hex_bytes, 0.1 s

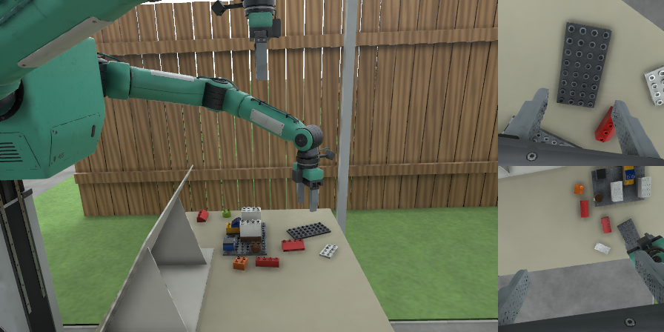R 26 18 780, 0 100 0, 0 0 100, 110. L 167 419 961, 0 100 -1, 34 -1 -94, 67. Base. Camera 521, -1 29 96, 100 4 0

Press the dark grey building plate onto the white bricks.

8008008008008008000008127FA89B800800800632800800800
